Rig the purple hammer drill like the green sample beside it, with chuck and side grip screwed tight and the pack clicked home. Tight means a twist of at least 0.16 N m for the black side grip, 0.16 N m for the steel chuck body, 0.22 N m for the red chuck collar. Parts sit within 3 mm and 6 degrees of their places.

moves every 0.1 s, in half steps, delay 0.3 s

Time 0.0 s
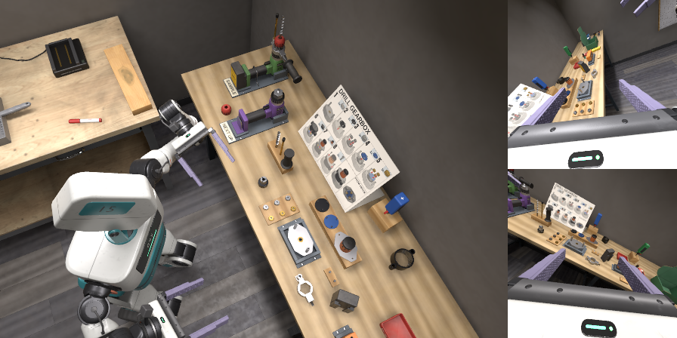C564 R481797287581537545556472422128e424834214 L478809392561536430421532447128e448856460

hold
R500496500 L500496500
R500486500e500486500 L500486500e500486500
R500472500e500472500 L500472500e501474497
R500460500e500460500 L500460500e501462497
R500452500e502452499 L500452500e499450503
R500446500e504446499 L500446500e498444508
R500452500e503452501 L500452500e499450506
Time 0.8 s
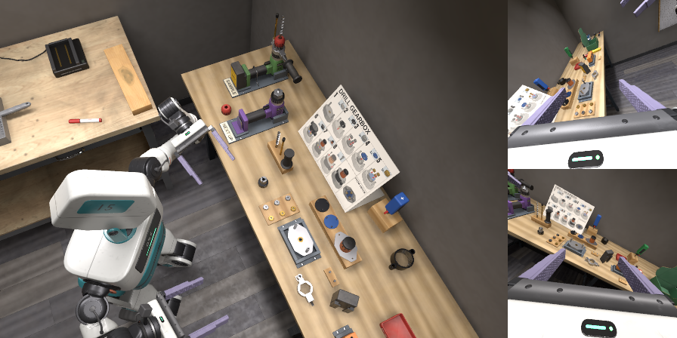C564 R481793287581537545556472422128e424831214 L478805392561536430421532447128e448853460

R500460500e500460500 L500458500e500460500
R500460500e500462500 L500460500e501462497
R500456500e500458500 L500458500e500458500
R500460500e500458500 L500460500e500460500
R500462500e499462498 L500462500e502462499
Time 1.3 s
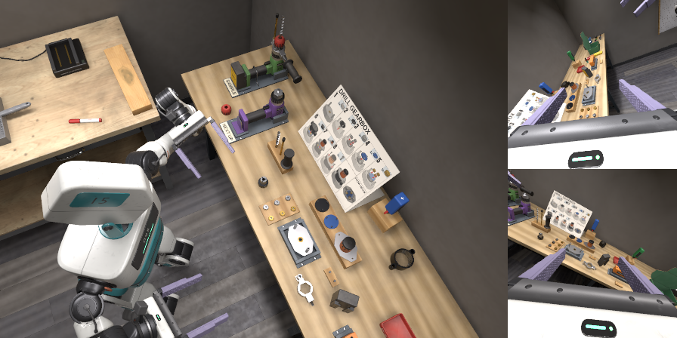C564 R481779287581537545556472422128e425816214 L478791392561536430421532447128e447837461

R500462500e500462500 L500462500e500462500
R500464500e500464500 L500464500e499464498
R500462500e500462500 L500462500e499464498
R500466500e497466499 L500466500e501468494
R500476500e493476497 L500476500e503480491
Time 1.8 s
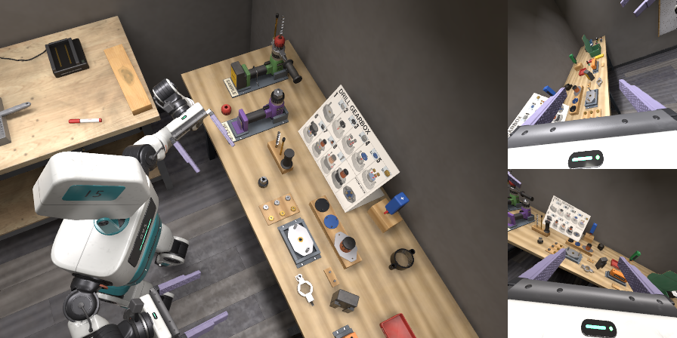C564 R481769287581537545556472422128e425807214 L478781392561536430421532447128e448829462

hold
hold
L500500500
hold
hold
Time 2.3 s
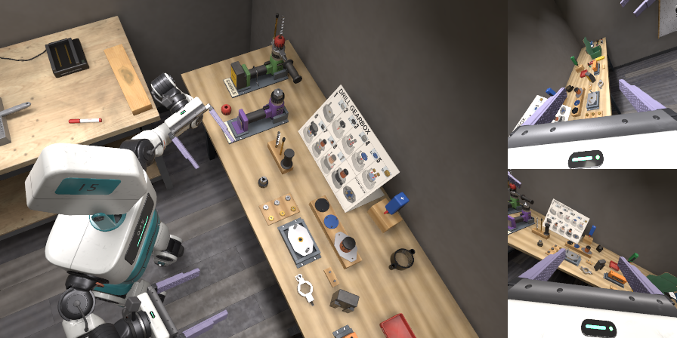C564 R481763287581537545556472422128e424800214 L478775392561536430421532447128e448822460

B504500500
B516500500
B532500500
B545500500
B551500500
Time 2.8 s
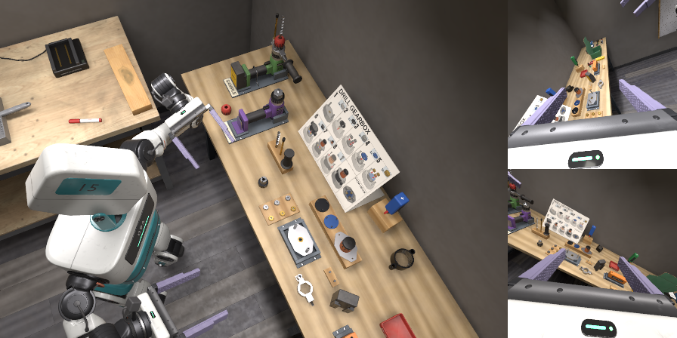C564 R481762287581537545556472422128e424800214 L478775392562536430421532447128e448822460

B550500501
B542500501
B528500500
B511500500
hold
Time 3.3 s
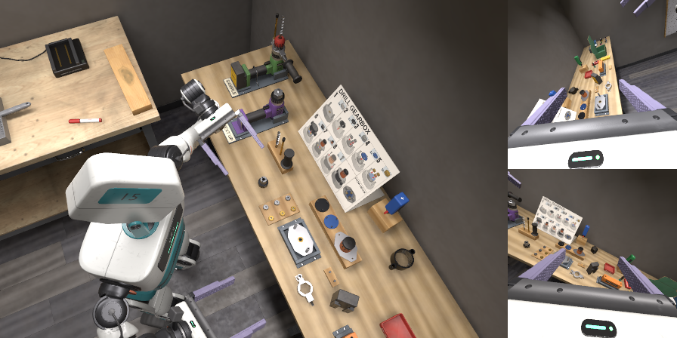C564 R509763281581537545556472422128e451800208 L506775387562536430421532447128e475822455

hold
hold
hold
hold
hold
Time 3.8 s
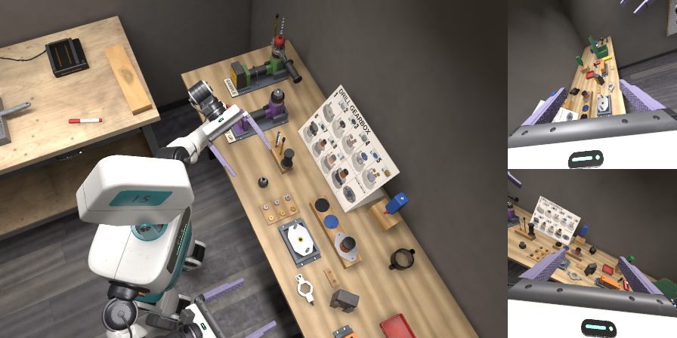C564 R510763281581537545556472422128e454800208 L507775386562536430421532447128e477822454

hold
Le515500490
Le533500481
Le541498475
Le540496474
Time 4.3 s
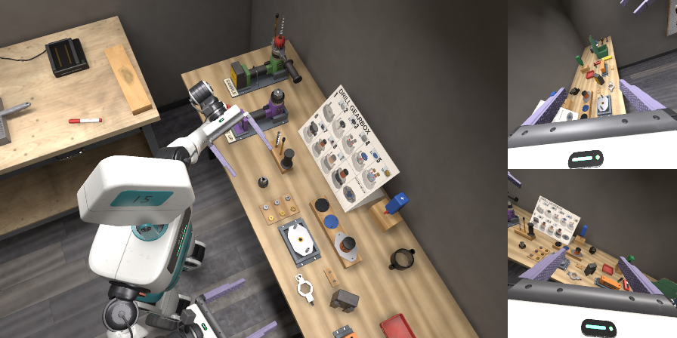C564 R511763281581537545556472422128e454800208 L508775386562536430421532447128e477822454

L500500500500500500460e539494472
L509504499506498506460
L522508497515496512460
L532514491521494517500
L540520481523492521500
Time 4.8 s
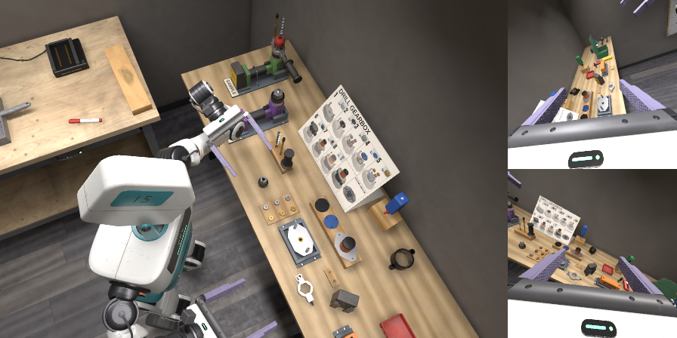C564 R511763281581537545556472422128e454800207 L508775386562536430421532447128e488821447

L537522476522492519469
L524522478516494513500
L516520480513494508500e464444533
L515518479510496508500e470442524
L515520479510496508500e489450512
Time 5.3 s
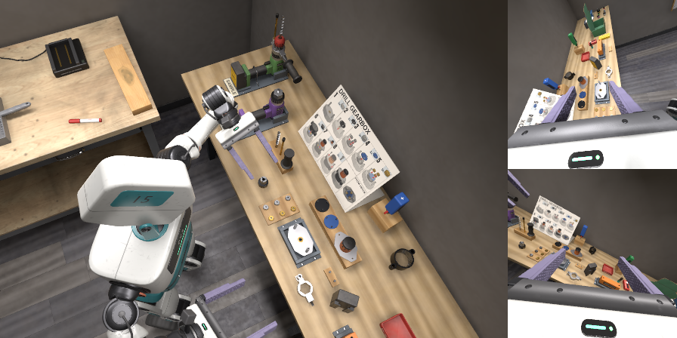C564 R511763281581537545556472422128e454800207 L517780382557560444419528449080e481805459

L516528473511494510500e535466484
L516540463514492515500e580484458
L518550457517492515500e597496439
L514564452520490516500e587492436
L511580447522488519500
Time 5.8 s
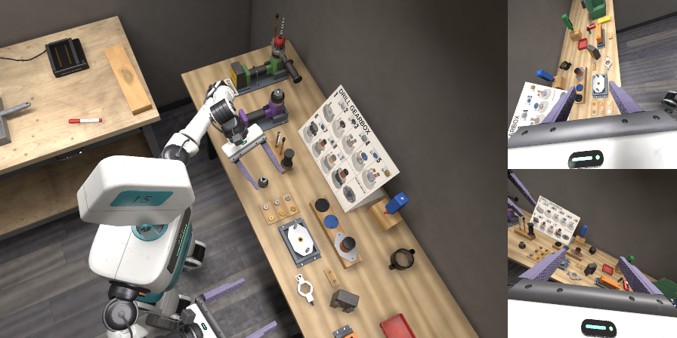C564 R511763281581537545556472422128e454799207 L521788375553573456419526447080e484791459

L513588444520486520500
L515592442518486517500
L522586443512486514500
L532580439504486509500
L540576433497488507500e524532449
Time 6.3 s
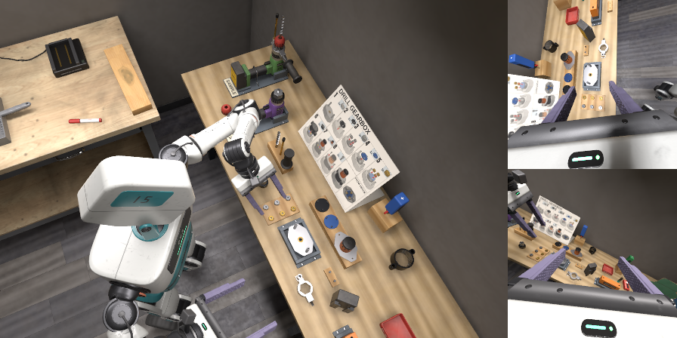C564 R511763281581537545556472422128e454800207 L526810360543587477422523442080e506792438

L542574429491490504500e513522465
L544574428488490503500e510514475
L544574428488488503500e512522471
L544572428488488503500e512536459
L542574429489490505500
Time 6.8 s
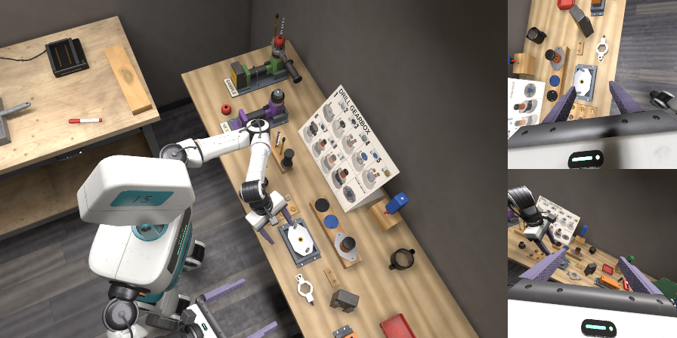C564 R511763281581537545556472422128e454799207 L535829344539590480427518434080e512798427

L542574429490490507500
L543574431491488508500
L543574431491488508500
L543572431493488507500
L537562440494490506500
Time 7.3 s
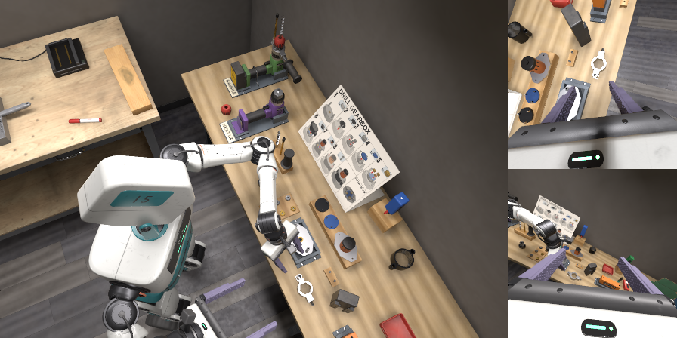C564 R511763281581537545556472422128e454800207 L546849324537590477434508425080e516806414

L529552453494492506500
L519532471
hold
hold
hold
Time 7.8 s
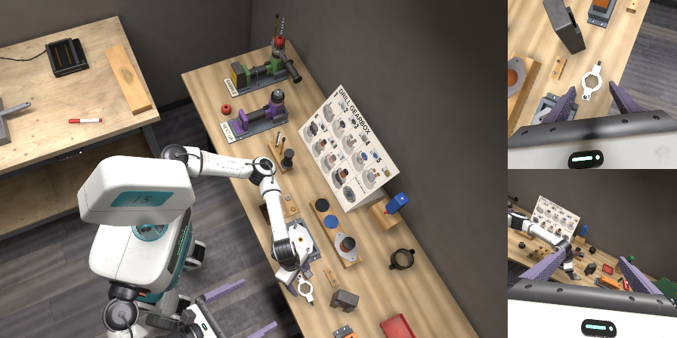C564 R511763281581537545556472422128e454800207 L556866309533592477441501419080e516814398

L511520498498498501500
L520540494
L519546492500498500500
L515538490
L507522493
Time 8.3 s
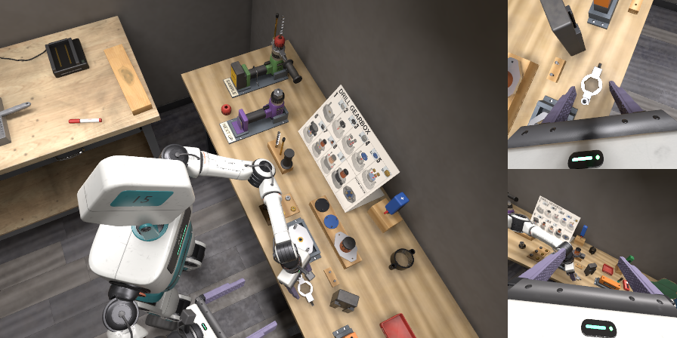C564 R511763281581537545556472422128e454800207 L557869308533591476442500419080e516815396

hold
hold
L501500502500500500460
L501500502500500500460
L500500500500500500460
hold
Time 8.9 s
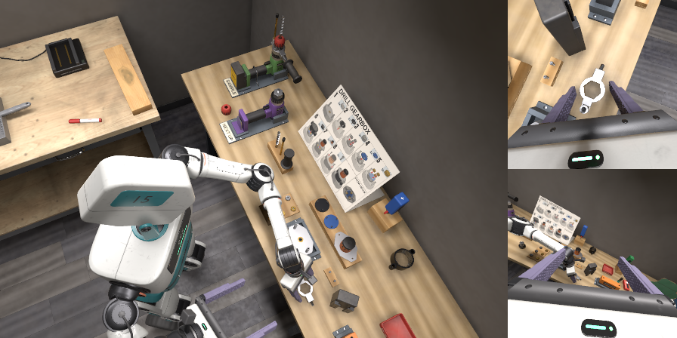C564 R511763281581537545556472422128e454800207 L560876306533591476442500418080e515818394

L500500500500500500472
hold
hold
hold
hold
hold
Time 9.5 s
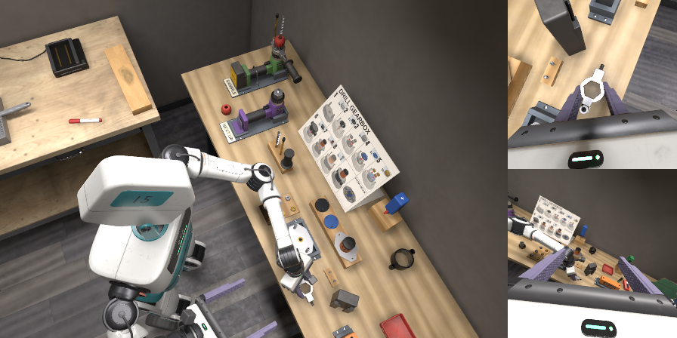C564 R511763281581537545556472422128e454800207 L560876306533591476442500418050e515818394

hold
L501468502
L499434506
L491416520502500499500
L483418540504500499500
L477424560507498500500
L471434576507498500500
L466446587509498499500
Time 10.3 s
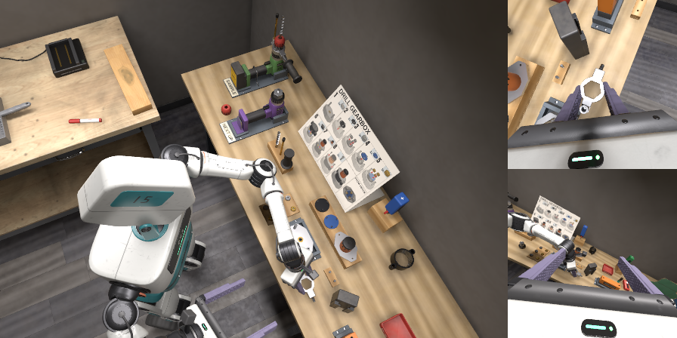C564 R511763281581537545556472422128e454800207 L559862310534591477442501418050e516813396

L464456595512498500500
L465458599513498501500
L464462602513498501500
L465464604512498500500
L468464605512498500500e472464578
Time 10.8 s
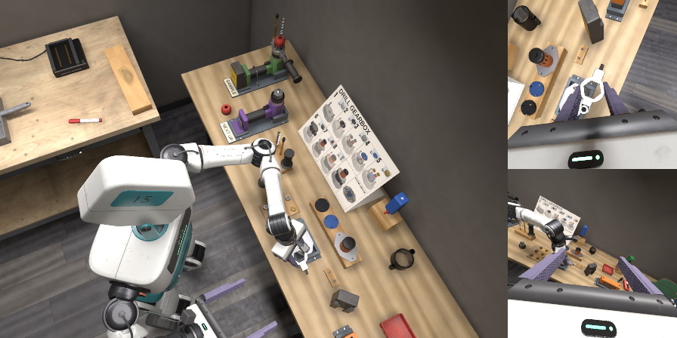C564 R511763281581537546556472422128e454800207 L550845335535593486444509418050e516804415

L469464606512498500500e464454583
L470466608512496500500e458462578
L472468607510496501500e452472572
L474470607511498502500
L478472610512498500500
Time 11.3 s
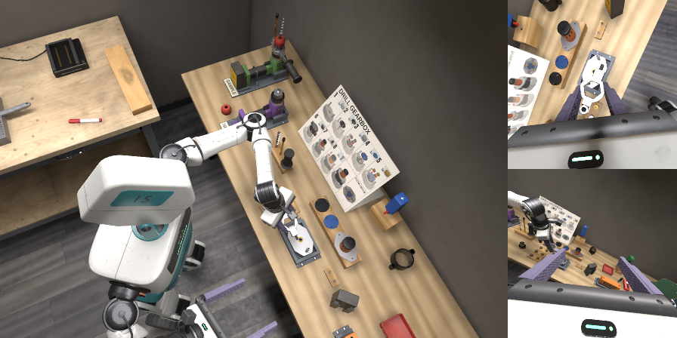C564 R511763281581537546556472422128e454800207 L541835363537593496446518418050e507795437

L479474611512498500500
L481474610512498500500
L484476611512498500500
L487478611512498500500
L487478611509498499500
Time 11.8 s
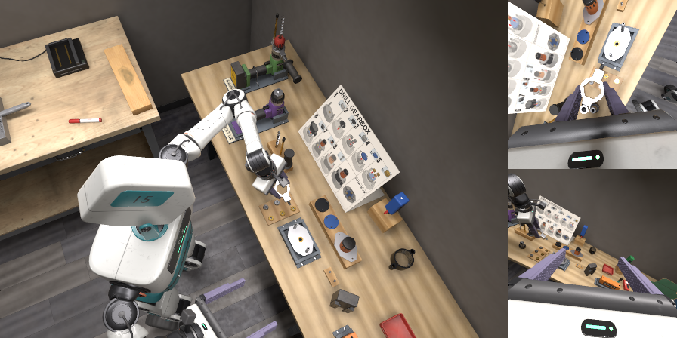C564 R511763281581537546556472422128e454800207 L536828390537593505447525419050e492791453

L488480610507498500500
L491482611504498499500
L496484610
L497486609500500500500
L499488608496500501500
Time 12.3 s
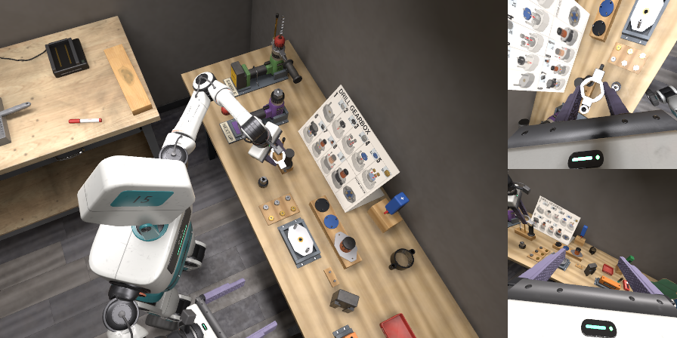C564 R511763281581537546556472422128e454800207 L532823420538592512448532421050e467787467

L499490608493502500500
L501492607491502501500
L503494608489502502500e468500499
L507496605487502502500e488510500
L510498603484504501500
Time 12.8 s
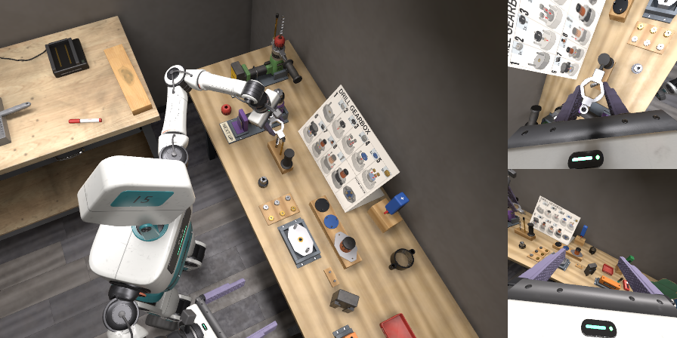C564 R511763281581537546556472422128e454800207 L531819450537592508448528420050e442782471

L512500602481504503500
L512502602479504504500
L515506596479504501500
L514510587482502502500
L509522566487502502500
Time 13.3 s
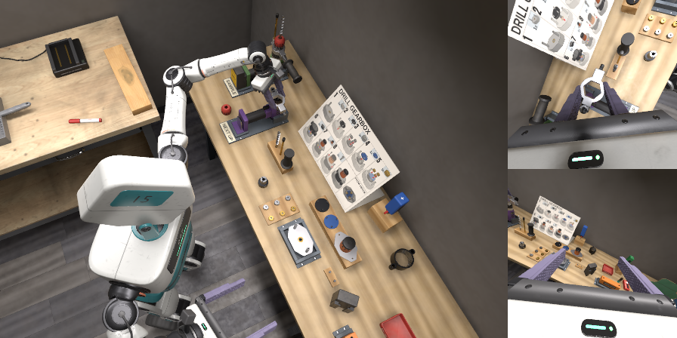C564 R511763281581537545556472422128e454800207 L534819482534593488444510418050e444783471

L505536544491502501500
L504528524
hold
hold
L500498500
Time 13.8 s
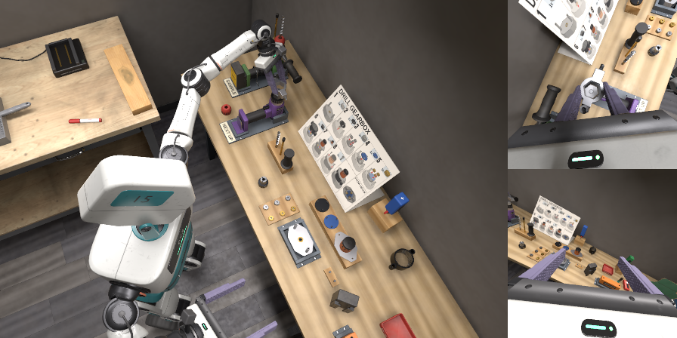C564 R511763281581537545556472422128e454800207 L536825497533591476442499419050e456785470

hold
hold
L500502500
L499506503497500499500
L499508503
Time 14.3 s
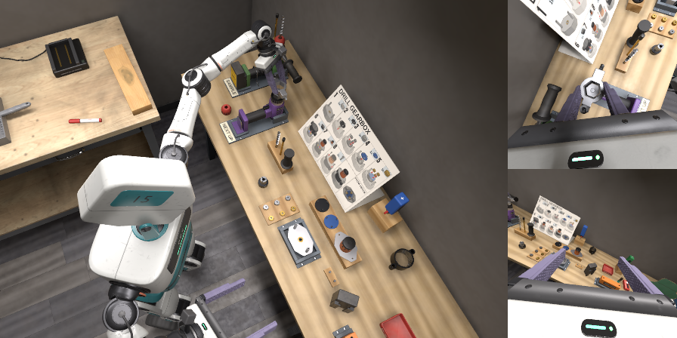C564 R511763281581537545556472422128e454800207 L536825498533591476442500419050e457785470

L498510501
L498510501
L500508500
L500508500
L500510500
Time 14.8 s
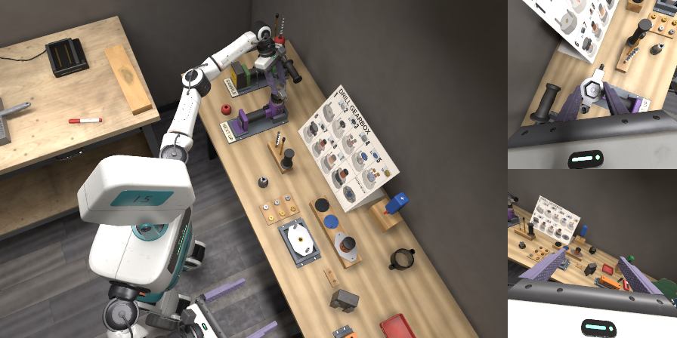C564 R511763281581537545556472422128e454800207 L536827498533591475442499419050e457785470

L500510500
L500510500
L500510500
L499508498
L499508498
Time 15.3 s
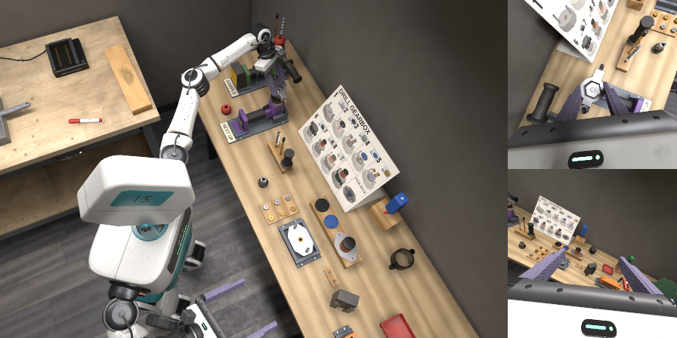C564 R511763281581537545556472422128e454800207 L536830498533591475442499419050e456785470

L500510500
L500510500
L498510501
L500510500
L500508500
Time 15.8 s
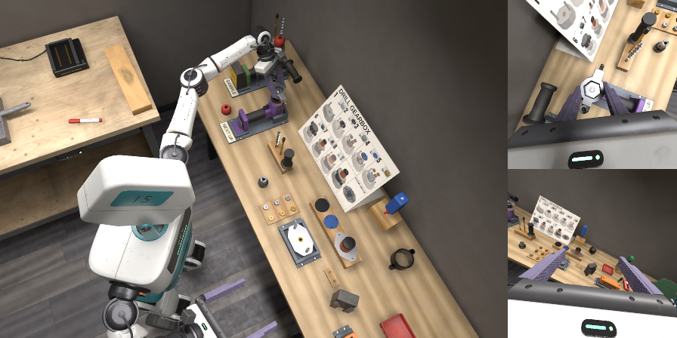C564 R511763281581537545556472422128e454800207 L536833498533591475442499419050e455785470

L500508500
L500510500
L500510500
L500510500
hold
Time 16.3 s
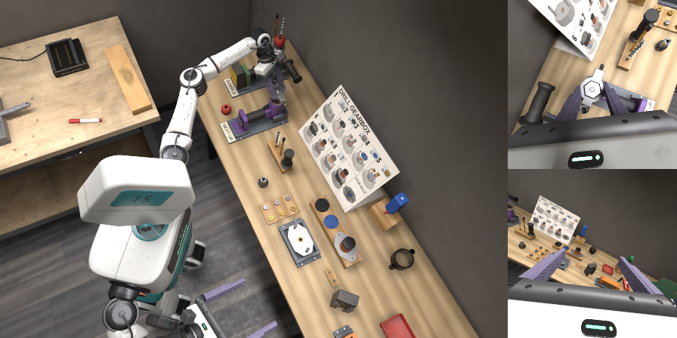C564 R511763281581537545556472422128e454800207 L536836498533591475442499419050e454785470

hold
hold
hold
L500500500500500500500
hold
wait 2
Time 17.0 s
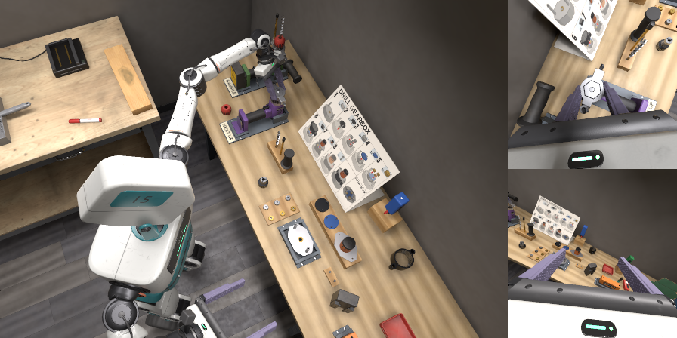C564 R511763281581537545556472422128e454800207 L536837498534591476442500419050e454785470

L500502500500500500530
hold
hold
hold
hold
L500498500
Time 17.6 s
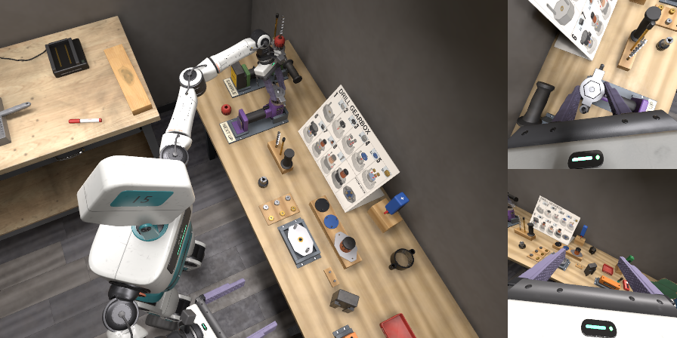C564 R511763281581537545556472422128e454800207 L536837498533591476442500419067e454785470

hold
hold
L498496501
L488474508
L477450513500498500488
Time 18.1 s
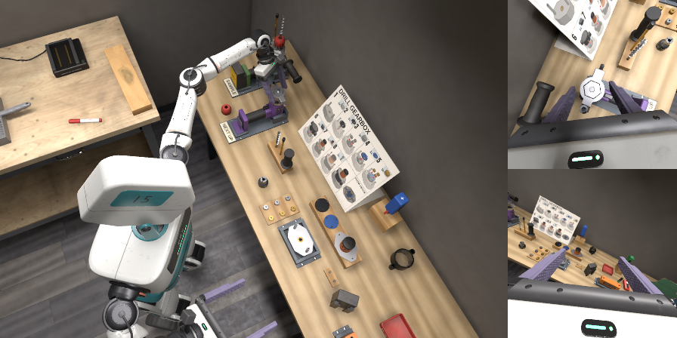C564 R511763281581537545556472422128e454800207 L536837498533591476442500419080e454785470

L467438500504494502500
L462436482509490503500
L462450460515484505500
L463468440519480504500
L464484423519476504500e419488493
